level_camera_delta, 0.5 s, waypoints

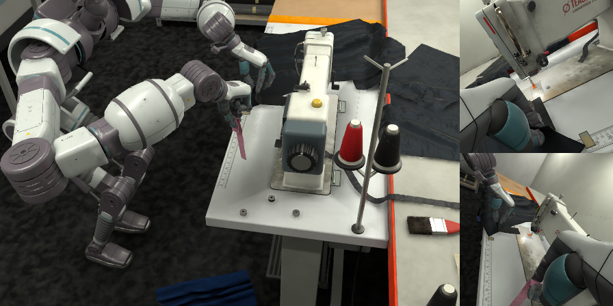R -23 924 1191, 7 100 6, 73 -10 68, 0, tips 21 43 154, 25 64 155, 9 56 79. L 43 1059 1550, 6 99 -11, -99 8 13, 7, tips 21 -48 153, 30 -64 155, 6 -85 153. Base. Camera 1881, -3 66 75, 100 5 0

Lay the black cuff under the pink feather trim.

R500500500t501514496i502489496m500500500 L476532503507504517493t502490497i499510496m500500500 B500500500
